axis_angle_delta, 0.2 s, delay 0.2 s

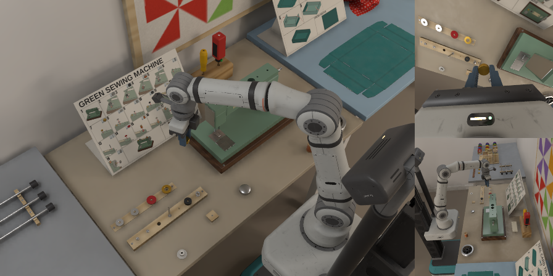R 504 229 1017, -1 0 -100, 44 -90 -1, 25. Base. Camera -146 721 2079, 45 -41 -79, -67 -75 0

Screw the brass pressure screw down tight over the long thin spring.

position: 2.8 -10.7 4.0; rotation: -0.04 -0.01 -1.00 16.1; gripper: 0.0
base: 0.0 0.0 0.0
